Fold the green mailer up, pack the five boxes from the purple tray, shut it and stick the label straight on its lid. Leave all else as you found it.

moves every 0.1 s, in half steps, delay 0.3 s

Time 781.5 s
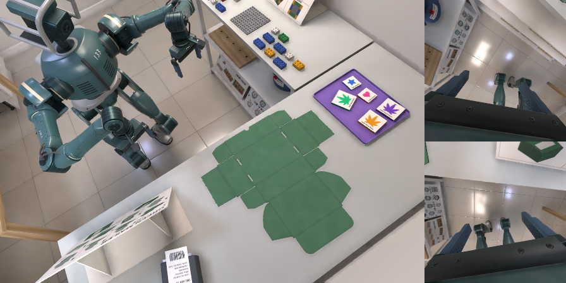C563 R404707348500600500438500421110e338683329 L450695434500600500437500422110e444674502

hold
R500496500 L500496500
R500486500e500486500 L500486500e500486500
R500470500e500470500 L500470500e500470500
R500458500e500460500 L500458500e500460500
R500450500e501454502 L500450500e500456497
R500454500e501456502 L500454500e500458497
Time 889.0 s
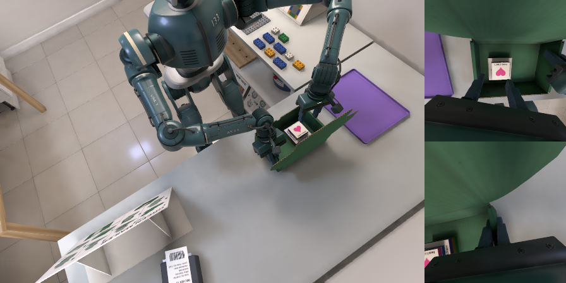C563 R529732336523590464415500447009e446670339 L562709370493599489404491473042e584640447

R432498458e431490482 L500466503482544507500
R433498457e433486485 L500466503482544507500
R437500458e437490490 L500464503481544508500e503502523
R458512475 L501464504481544508500
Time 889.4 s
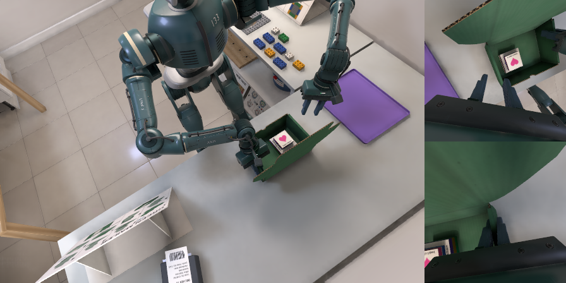C563 R514732326523590464415500447009e430670334 L562701371482596478402483509034e586642456

R481522490 L501466504482542507500
R493518498 L500482503490526503500
hold
hold
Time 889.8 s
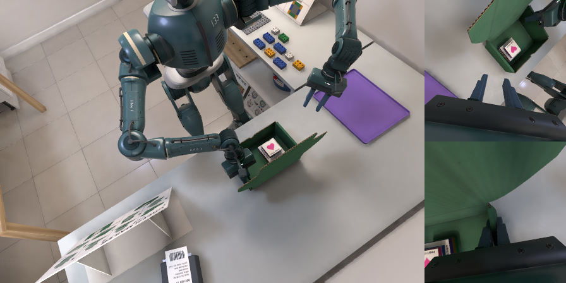C563 R503732319523590464415501447009e417668331 L562693372468591473412482543034e587643461

hold
hold
hold
hold
hold
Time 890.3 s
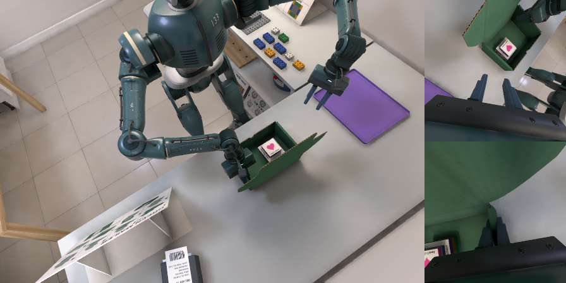C563 R503732319523590464415501447009e416668332 L562691372465590473415483550034e587644462

hold
R495520497500502503525 L515490465493518504500
L531478433487534506500
L536476421485538507500
R501492502 L536476427484538506500e480504413
R500460503 L535476432485534504500e472498409
R500426500 L532478435485532504500
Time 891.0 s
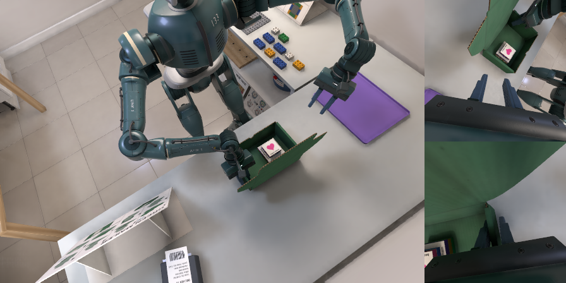C563 R502735319522591464415500448023e417669332 L565689365460588473423483562034e586645455

R496420498502490499500 L522486454490524503500
R487430497502474496500 L508494481
R481440495501462494500e443464497
R478448495502452493500e434472502
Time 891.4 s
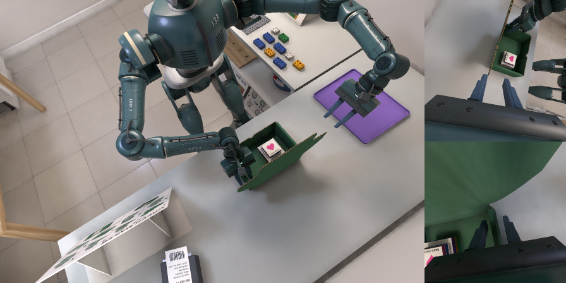C563 R502726319522590464415500447034e416665331 L572683349448582476444488582034e580645435

R478456495503448495500e433484506
R475458495502448493500e442486509
R475456495502448493500
R475456495502448493500
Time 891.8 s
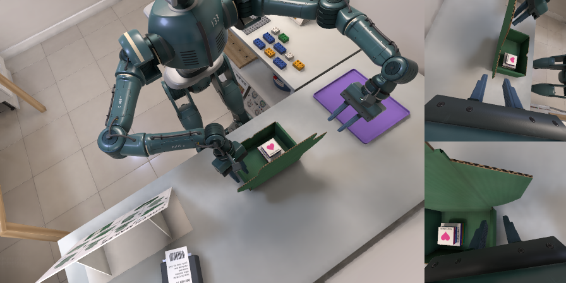C563 R498712318534590473433503426034e404659331 L573682347447581477447489584034e578646431

R477458491502448493500
R483458486502446493500
R491460474502446493500
R499464464502448493500
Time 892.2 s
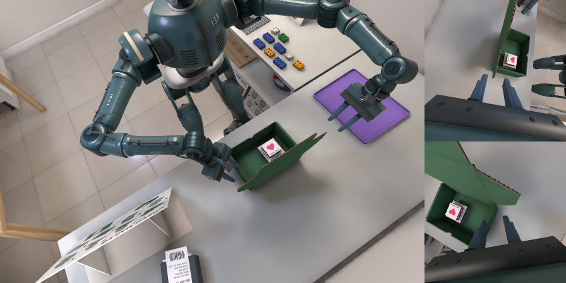C563 R493702317547588491467508406034e393656333 L573682347447582477447489584034e578645431

R507464458502448493500
R513464450501448494500
R515466449501450494500
R513468453501454494500
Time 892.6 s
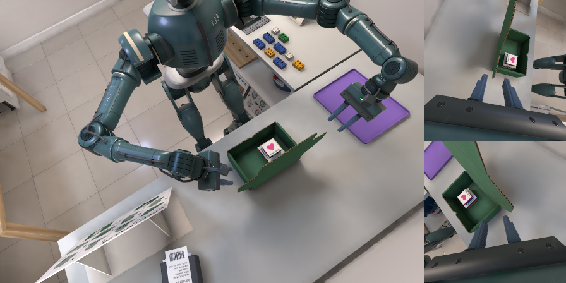C563 R490693311551585513507511401034e393656333 L573682347447582477447489584034e578645431

R509474461501462494500
R505486478499478496500
hold
L500500500
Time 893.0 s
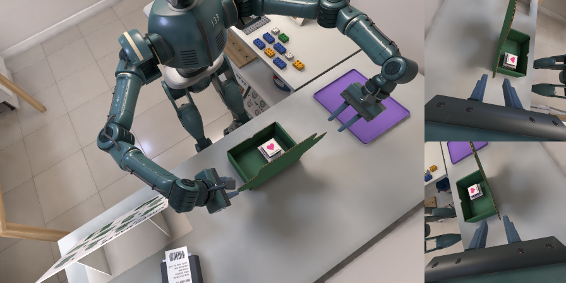C563 R493686301546582533544511411034e411654330 L573682347447582477447489584034e578645431

hold
hold
hold
hold
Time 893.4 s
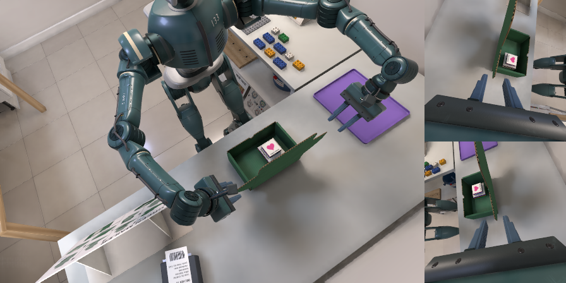C563 R494684298545581538553510416034e418653330 L573682347447582477447489584034e578645431

hold
L500500503
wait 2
R514528514500500500484e496508498 L481528492500502500484
R530554527500500500466 L462554485500502500466
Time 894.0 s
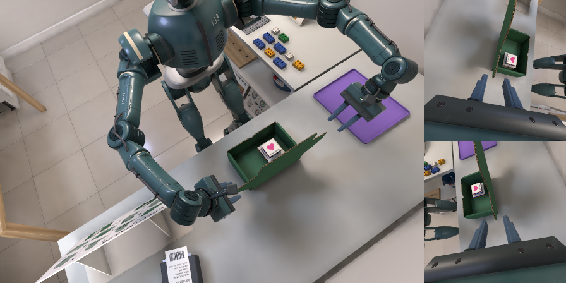C563 R494684298544581537553510416034e417653330 L573682347447582477447489584034e578645431

R531560529 L458560483500502500500
R525548524 L467548485
R514526514 L481528492
L493508498
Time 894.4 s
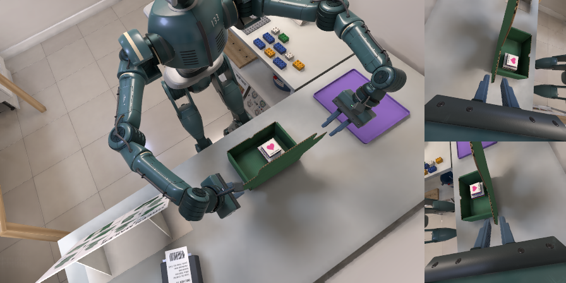C563 R498691302544581537553510416016e417655330 L568690345447582478448489585021e578648431

hold
hold
hold
R499508511500524503500 L492502506500478497500e518486537
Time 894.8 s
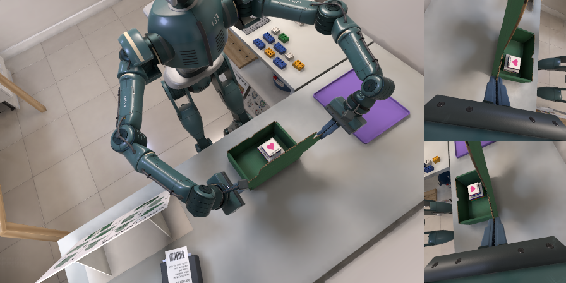C563 R500695304545581537553510415002e417658330 L564695344447582477448490585002e578651430

R495508522495548504500 L484500516499452496500
R493506529494556502500 L477500519499444496500
R497508528497558503500e431490507 L477500516499444496500
R502508524497558503500e451480507 L476500512499444496500
R503508526497558503500 L473500512497444497500
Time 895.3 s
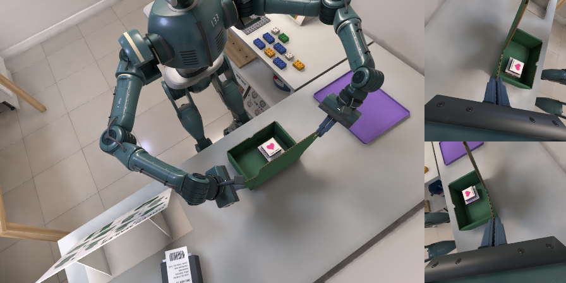C563 R499695307551583524532507405002e408658330 L563694346456583465429492570002e582649438

R503508526498558501500 L474500509497446497500
R503508526498556501500 L472500507499446498500
R505510525497556500500 L473500504497446497500
R506510523496558498500 L471500503496446495500e488464479
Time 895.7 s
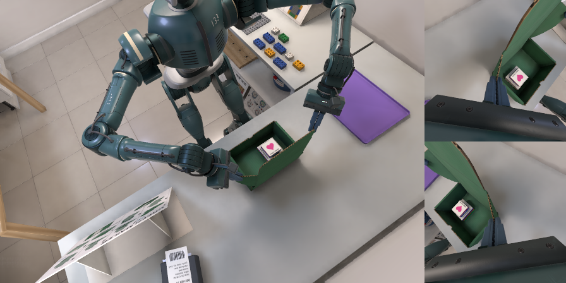C563 R498695312555584496487504401002e396655332 L558694350479584450406496533002e585643450

R508512525496556498500 L473502502495444497500e485470466
R509512524495556497500 L472504500492444496500e484484456
R509516524492556494500 L473506502489446496500e481492448
R505518525490554490500 L474510503486448496500e479498442
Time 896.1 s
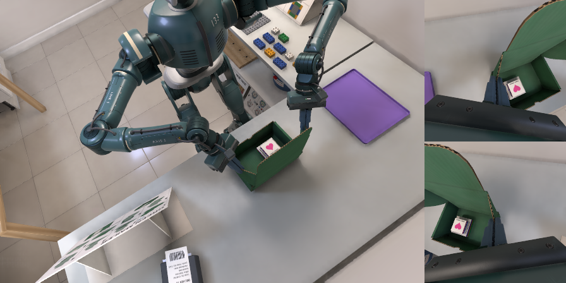C563 R499695318549582469446500416002e396652332 L553694352505582444400500491002e584636450

R500524528484546484500 L474514509478456492500e476506442
R493530529478538479500 L474520516470464489500
R486538530468526474500 L475530526462478485500
R481544531460514473500 L477536529457490479500
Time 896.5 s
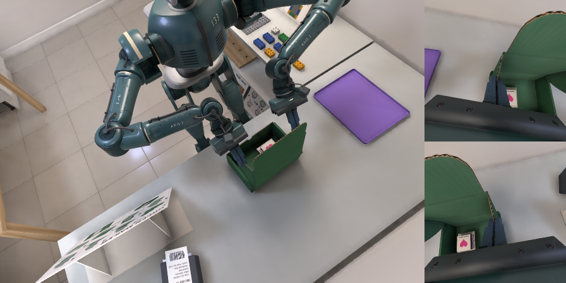C563 R501697324538574444417500444002e408653330 L547696353533574442413501451002e579634438

R477550529456504474500 L481542531456498474500e477564449
R478552523453498474500 L484544528454502473500
R480552519451498475500 L486548527454506473500
R483550517455498477515e515574521 L488546523457506473500e484620493
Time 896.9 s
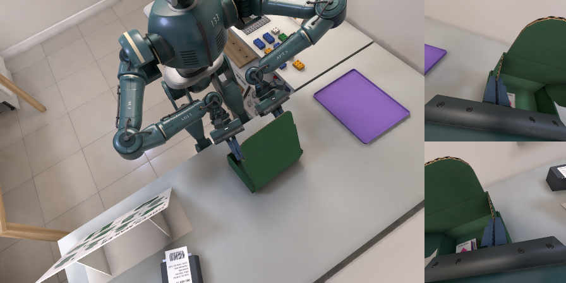C563 R499704331542546422411505456002e415663331 L541703358552546428420496440002e575643427

R489532509471500487512e504552517 L491530515472504484500e498592510
R495512504489502496500
hold
hold
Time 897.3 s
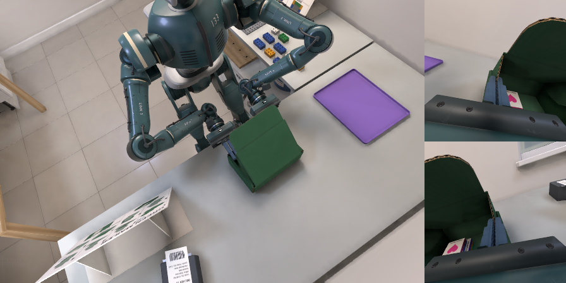C563 R495714336550509414413506451008e418678334 L539713363556509417417495444002e570663419

hold
R498500504
R486498527e487522506
R471496547500498503516e470540514
R463492528501490514500e440520508
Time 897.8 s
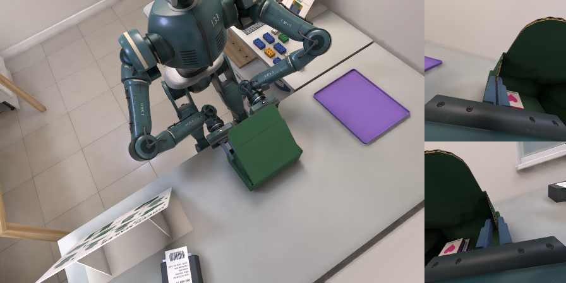C563 R495715336549507413413505451014e419681335 L539713364555507417417495445002e570667420

R462488495500482528533e411482496
R466482471499478537500
R471476459499476540500
R485460450499474542500
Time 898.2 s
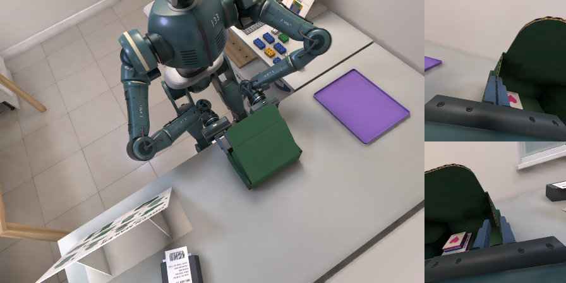C563 R489714343551510415414501448027e412686337 L538713364555507417417495445002e570667420

R498444444500474544500
R506436441501474543500e440390508
R508434444500474541515
R514438457500474541500
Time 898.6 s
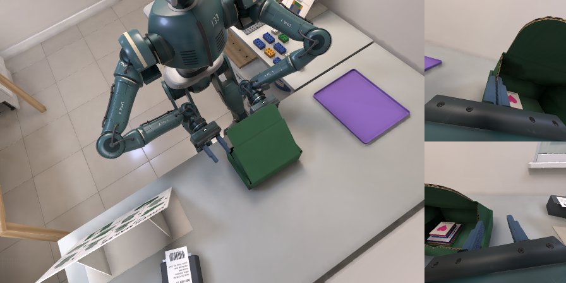C563 R483708334561526425429477434051e391669335 L538713364555507417417494445002e570667420

R523444478500474541500
R539456512500474541500
R548468543500474544500
R552476561500476544500e591414495
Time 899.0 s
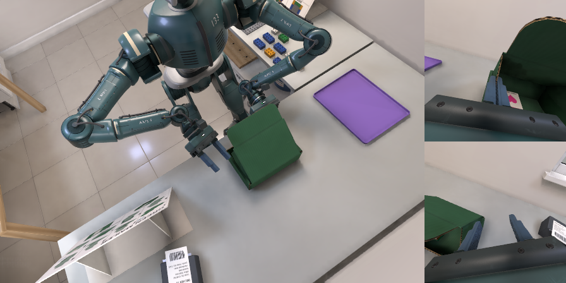C563 R485694323563547438454457422065e381647337 L538713364555507417417494445002e570667420

R553480568500476544500
R556482568500474544500
R559484565501474543500
R565494560500474541500
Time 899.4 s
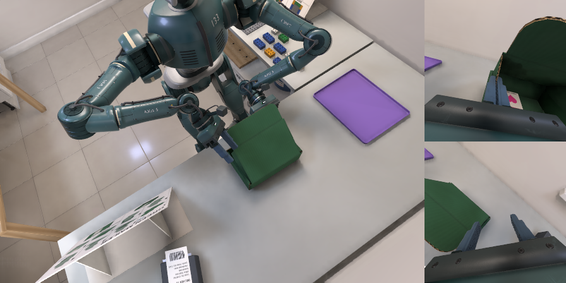C563 R495685330556566450487447416066e395630336 L538713364555507417417495445002e570667420

R573502557499474542500
R578508555500474544500e627482538
R575510550500476538500e618494543
R545506533501486523500
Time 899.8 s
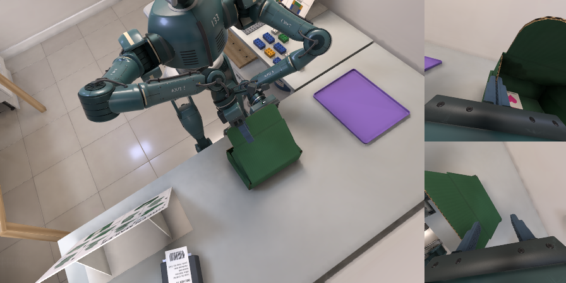C563 R508682344540582459521448417066e419617339 L538713364555507417417495445002e570667420

hold
R499500498 L500500500
hold
hold
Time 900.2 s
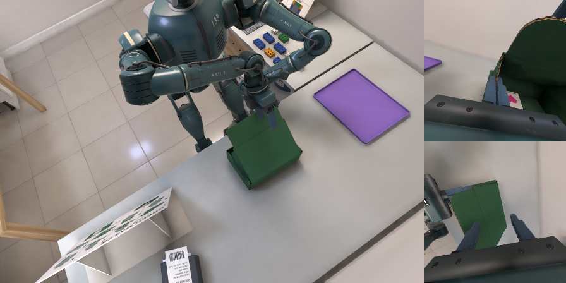C563 R523684354522591464548458423066e443615347 L539713364555507417417494445002e570667420

hold
hold
R491520515
R483542530500498500500
R483556527
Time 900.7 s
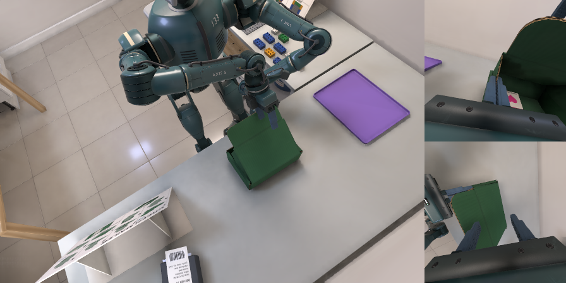C563 R523684354522591464548458423066e443615347 L539713364555507417417495445002e570667420

R489560515
R497562500
R504558492e519522498
R504536492e513512500
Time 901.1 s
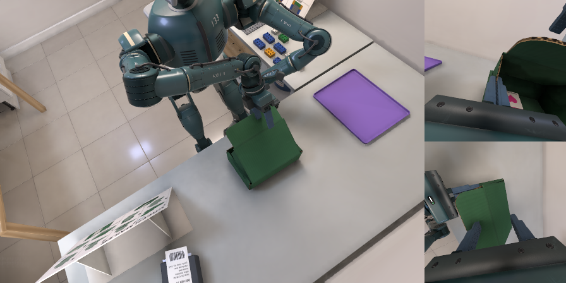C563 R520691358523590464548457423065e444617346 L539713364555507417417495445002e570667420

hold
R498494501
R495482504
R494474505
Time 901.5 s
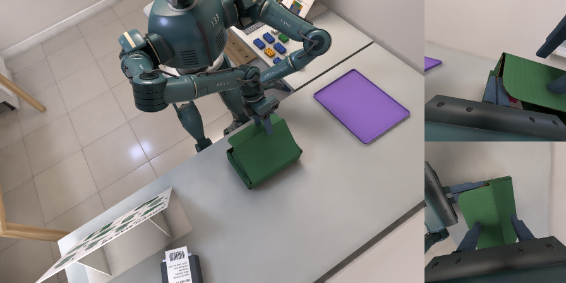C563 R521701358523591464548458423065e447621345 L539713364555507417417495445002e570667420

R494474505 L500500500500500500514
R497484503 L500500500500500500512
hold
hold
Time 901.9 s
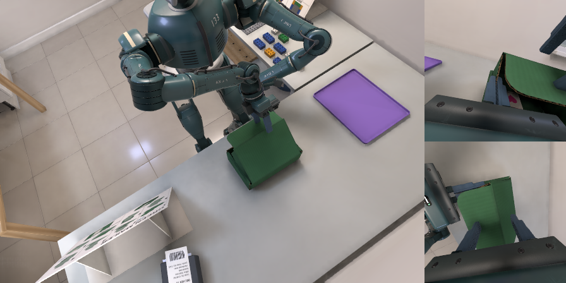C563 R520698359523591465548458423065e445620346 L539713364555507417417495445002e570667420

hold
hold
L497500505
L482498528e502526512
L470494548503500500486e512556537
